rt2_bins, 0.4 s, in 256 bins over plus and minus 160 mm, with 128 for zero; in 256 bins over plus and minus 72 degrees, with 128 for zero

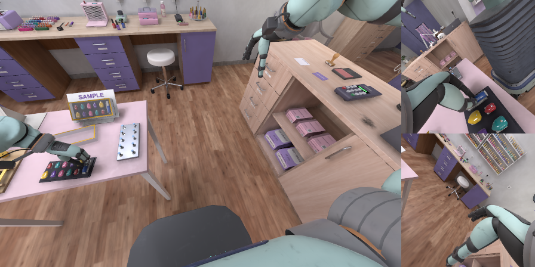R 500 -266 323, 0 0 -100, 100 0 0, 81, tips 13 -10 103, 18 89 104, 3 90 105. L 436 352 30, -17 1 -98, 4 100 0, 0, tips 13 -32 104, 14 -45 105, 5 -37 58. Base. Camera 151 -18 528, 55 -16 -82, -23 -97 4

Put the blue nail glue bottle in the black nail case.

0 128 128 128 128 128 128 0 128 128 128 128 128 128 128 128 128 128 128 123 128 128 128 255 127 131 129 128 124 129 128 128 131 128 128 128
